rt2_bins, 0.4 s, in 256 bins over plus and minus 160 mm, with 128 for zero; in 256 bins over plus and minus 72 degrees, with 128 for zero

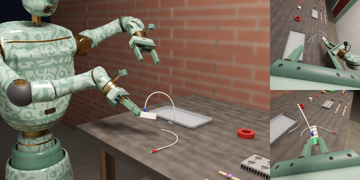R 627 82 94, 79 23 -57, 44 -86 26, 24. L 520 288 259, 68 -36 -64, -30 -93 21, 78. Camera 1296 -704 436, -63 73 -24, 76 65 -1

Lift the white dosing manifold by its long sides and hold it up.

0 131 124 142 112 129 144 255 157 97 121 138 129 103 92
